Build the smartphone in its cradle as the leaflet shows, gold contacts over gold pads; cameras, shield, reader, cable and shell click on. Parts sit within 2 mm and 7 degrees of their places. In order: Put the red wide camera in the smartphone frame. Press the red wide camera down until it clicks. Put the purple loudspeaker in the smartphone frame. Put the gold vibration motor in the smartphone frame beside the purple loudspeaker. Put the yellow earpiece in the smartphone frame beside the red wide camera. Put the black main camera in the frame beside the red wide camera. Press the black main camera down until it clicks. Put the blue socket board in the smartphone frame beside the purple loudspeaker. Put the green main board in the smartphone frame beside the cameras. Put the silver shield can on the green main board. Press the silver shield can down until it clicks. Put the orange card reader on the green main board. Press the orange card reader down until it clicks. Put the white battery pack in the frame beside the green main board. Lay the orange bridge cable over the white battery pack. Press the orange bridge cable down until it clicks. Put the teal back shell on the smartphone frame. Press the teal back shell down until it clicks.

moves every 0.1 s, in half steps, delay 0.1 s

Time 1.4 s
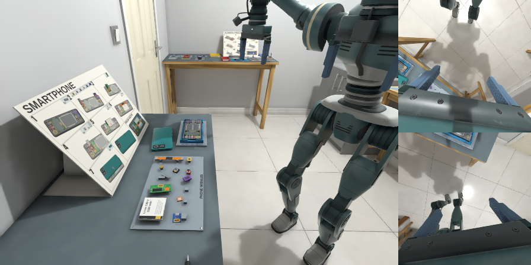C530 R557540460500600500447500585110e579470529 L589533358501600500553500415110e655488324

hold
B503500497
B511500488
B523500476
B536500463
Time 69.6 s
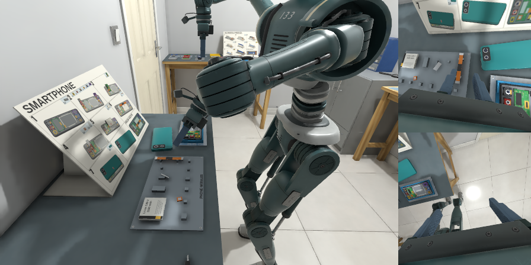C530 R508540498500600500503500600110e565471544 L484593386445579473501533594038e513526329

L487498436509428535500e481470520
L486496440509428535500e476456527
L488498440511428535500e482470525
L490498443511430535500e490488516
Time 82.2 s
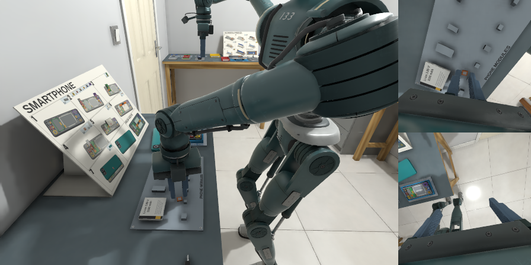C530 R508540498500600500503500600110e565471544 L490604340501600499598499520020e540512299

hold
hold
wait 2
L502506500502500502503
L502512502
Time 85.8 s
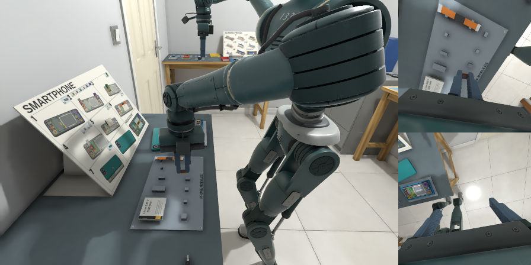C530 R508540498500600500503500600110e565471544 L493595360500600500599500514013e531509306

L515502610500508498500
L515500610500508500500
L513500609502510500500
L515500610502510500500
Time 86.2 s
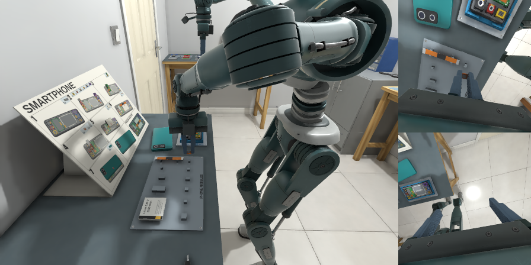C530 R508540498500600500503500600110e565471544 L496595383501600500600499509013e517510321

L514498607502510500500
L514500607500508500500e452506590
L514500607500508498500e457504595
L513504599500508498500
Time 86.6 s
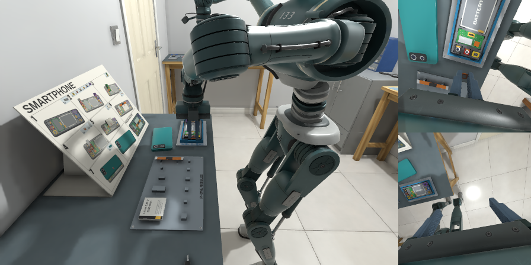C530 R508540498500600500503500600110e565471544 L498595403501600500600499503013e509511334

L507518569502506500500
L505530536
L502526511
hold
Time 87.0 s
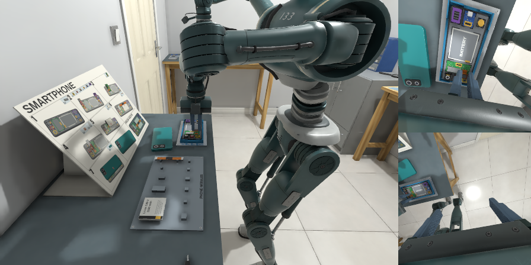C530 R508540498500600500503500600110e565471544 L500599418501600500600499499013e505515349

hold
hold
L500500500
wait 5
L500502502
hold
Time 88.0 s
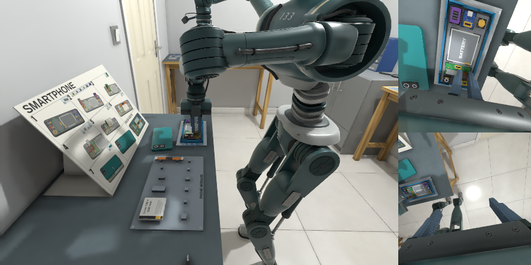C530 R508540498500600500503500600110e565471544 L500600418501600501600499499013e505515349

hold
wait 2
L500502500
L500504500
L500506500
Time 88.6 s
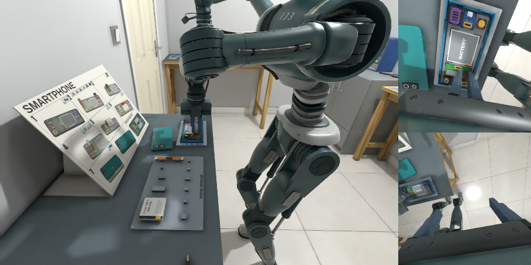C530 R508540498500600500503500600110e565471544 L500600418501600501600499498013e505516349

hold
L500502500
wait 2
L500502500500500500510
L500502500500500500504
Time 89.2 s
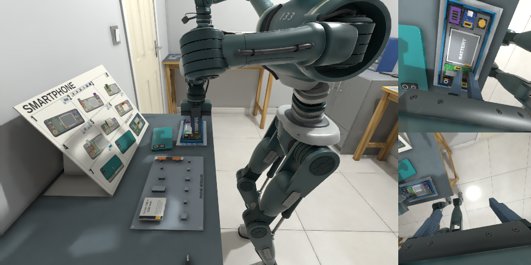C530 R508540498500600500503500600110e565471544 L500601418501600501600499499013e505516349

hold
hold
L498500500
L498494500
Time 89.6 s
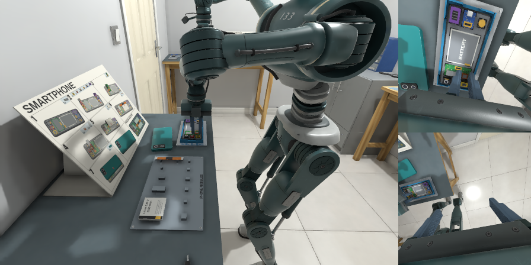C530 R508540498500600500503500600110e565471544 L500601418501600501600499499017e505516349

L498492498
L501496496
L501500494
L501500496500502500500
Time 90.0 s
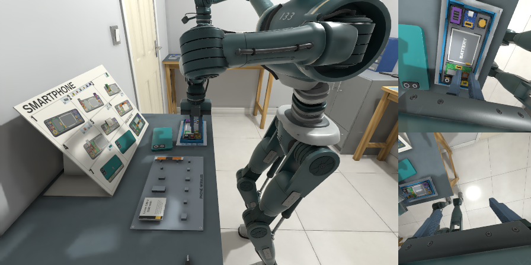C530 R508540498500600500503500600110e565471544 L500600418501600501600499499017e505515349

hold
hold
L500500500500500500490
hold
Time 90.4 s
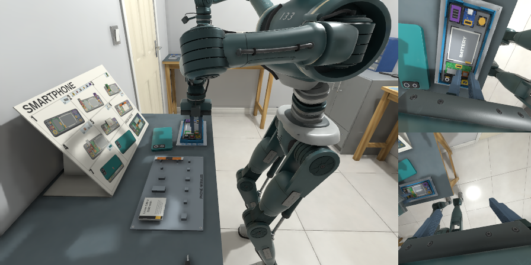C530 R508540498500600500503500600110e565471544 L500600417501600501600499498017e505515348

hold
hold
L500502500
L500506500
L500512500
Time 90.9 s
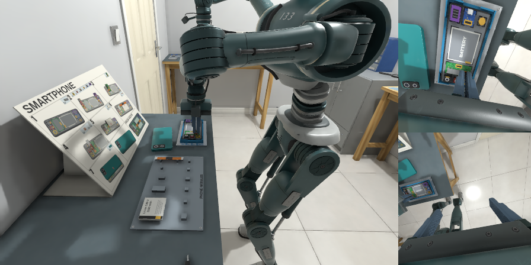C530 R508540498500600500503500600110e565471544 L500600417501600501600499498004e505516348

L500516500
L500522500
L500528500
L500528500
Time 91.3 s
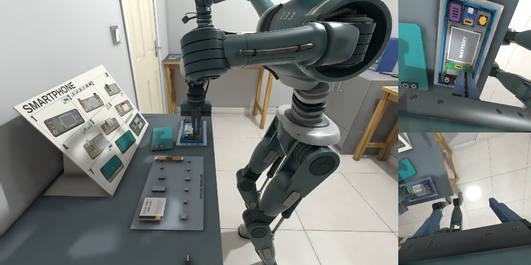C530 R508540498500600500503500600110e565471544 L500601417501600501600499498004e505516348

L500530500
hold
hold
L500508500
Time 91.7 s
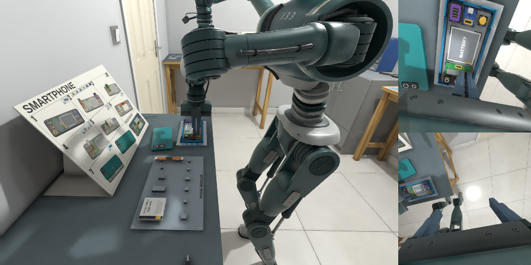C530 R508540498500600500503500600110e565471544 L500601417500600501600500498004e505516348

L499486496
L493470478
L486462452500500500540
L479476420500500500540
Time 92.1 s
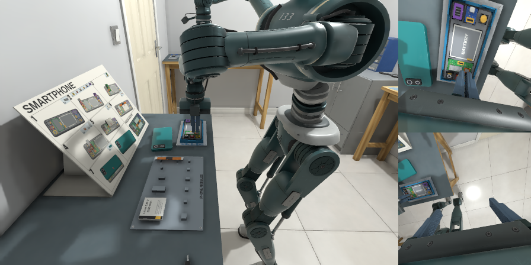C530 R508540498500600499503501600110e565471544 L499597415501600501600499498004e505515346

L471492399500500500540e534480417
L467500388500500502540
L467498388500500502539
L469500389
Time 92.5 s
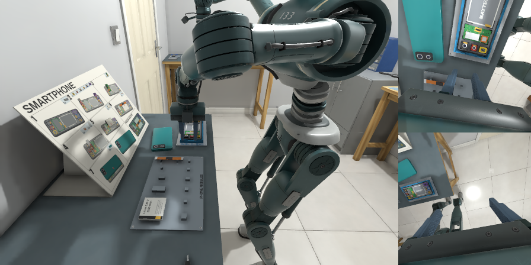C530 R508540498500600500503500600110e565471544 L492595391500600501600500498043e514510325

L467500388
L467502388
L467502386e551494446
L469500387
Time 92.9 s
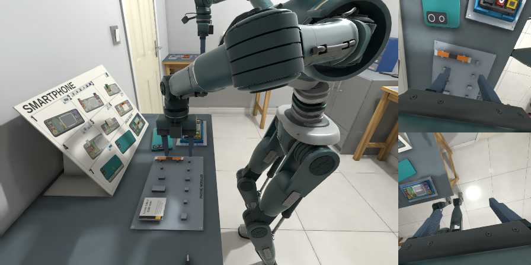C530 R508540498500600499503501600110e565471544 L486595368501600501600499498064e525510311

L467500388
L467500388
L469502389
L470504395
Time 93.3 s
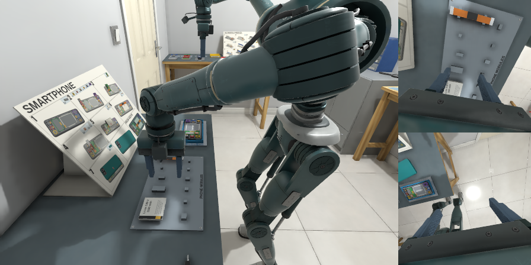C530 R508540498500600499503501600110e565471544 L480595347501600501600499498064e532510305

L472508404e519500488
L481524437
L490538469
L497532493
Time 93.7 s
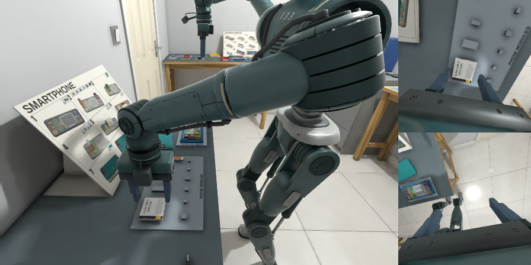C530 R508540498500600500503500600110e565471544 L475599331501600501600499498064e536511302

hold
hold
hold
hold
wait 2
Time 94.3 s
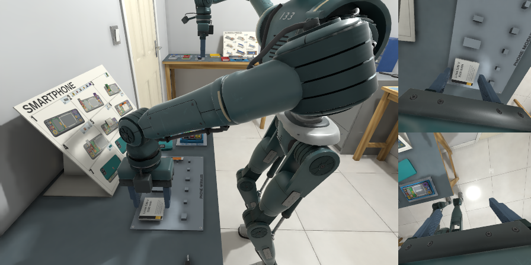C530 R508540498500600500503500600110e565471544 L475601330500600501600500498064e536512302

L500506500
L500512500
L500516500
L498514500
hold
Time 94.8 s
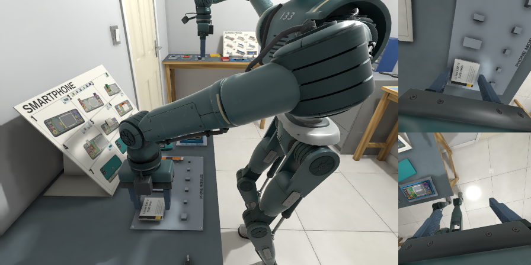C530 R508540498500600500503500600110e565471544 L475604330501600500600500498064e535513303

L500502500
hold
L500500500500500500488
L500500500
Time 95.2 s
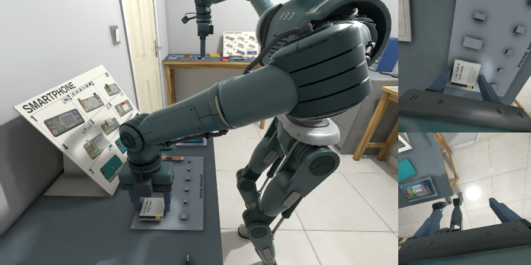C530 R508540498500600500503500600110e565471544 L475604330500600500600500498058e535513303

hold
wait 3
L500492500
L500480500
L500464502
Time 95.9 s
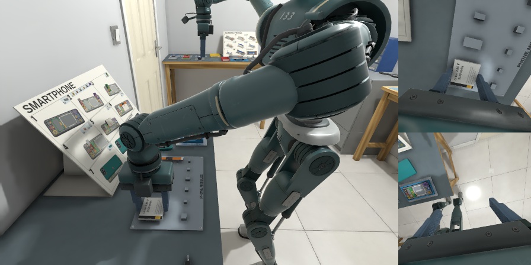C530 R508540498500600500503500600110e565471544 L475603330501600500600500498055e535513303

L502458511
L509464543
L518478580
L521490601
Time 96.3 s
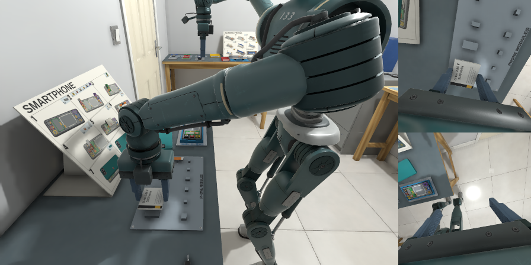C530 R508540498500600500503500600110e565471544 L475596334500600501600500498055e536511302

L522498607e461494530
L523500609e455490537
L522500607
L522500607
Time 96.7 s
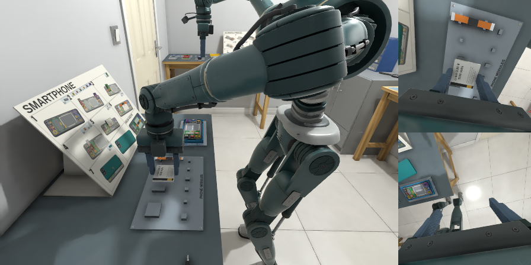C530 R508540498500600500503500600110e565471544 L480595355500600500600500498055e529509308

L522500607
L524500607
L524500607
L524500607500500498500e452502569
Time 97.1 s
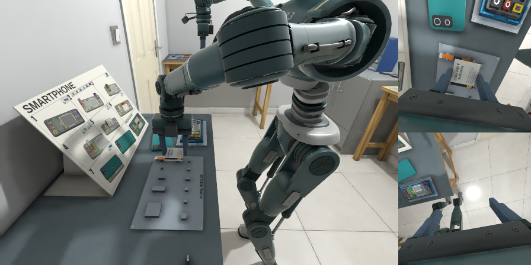C530 R508540498500600500503500600110e565471544 L485595378500600500600500498055e519510318

L522500607e452502580
L522498607e457504583
L523500609e461510584
L522500607e469510587
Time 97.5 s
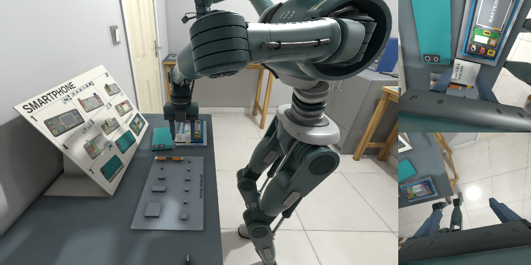C530 R508540498500600500503500600110e565471544 L490595403501600500600499498055e507511339

L522498605e474506591
L522500605
L520506596
L514520567
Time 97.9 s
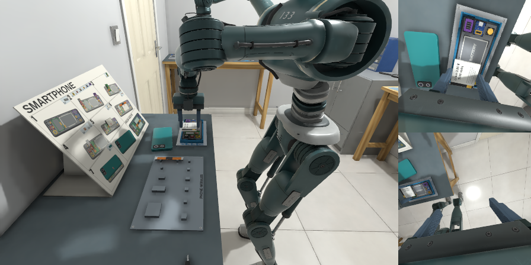C530 R508540498500600500503500600110e565471544 L495595425501600500600499498055e503513358

L507530534
L502524511
L500510502
hold
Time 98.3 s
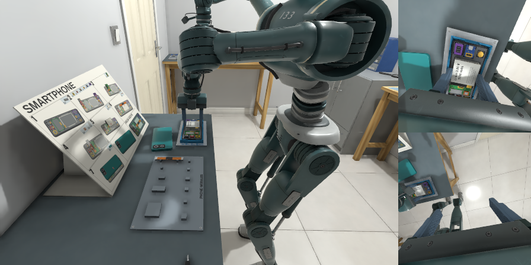C530 R508540498500600500503500600110e565471544 L496600432501600500600499498055e503516363

hold
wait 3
L500502500500498500500
L500504500
L500508500
